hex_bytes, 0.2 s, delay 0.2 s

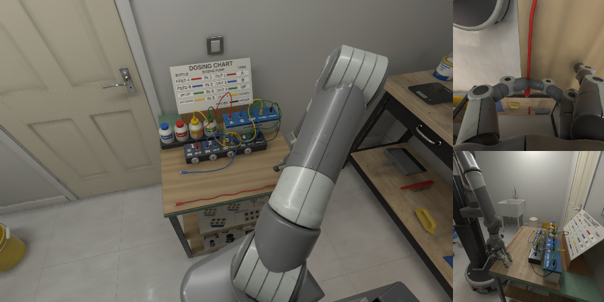R 311 861 545, 16 99 3, -19 0 98, 0, tips 0 -13 158, 30 96 176, 0 9 160, -30 100 174. Base. Head -28 50. Camera 1666, 0 77 64, 100 0 0

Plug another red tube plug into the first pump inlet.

81981B7B980A800838FFF8008008008008008008008008008007EC804800800800800800
